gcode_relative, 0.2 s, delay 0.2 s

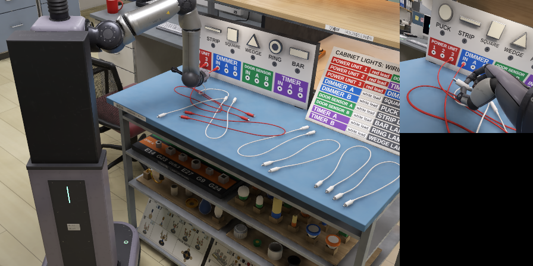R 323 -465 921, 61 18 -77, 63 -70 34, 1, tips 15 29 90, 15 47 91, 5 38 52, -8 36 47. Base. Camera -1522 -434 1796, 85 -2 -52, -2 -100 1

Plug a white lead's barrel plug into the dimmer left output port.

G91 G1 X12.8 Y-14.8 Z-1.4 A1.3 B1.4 C-12.8 S0.1
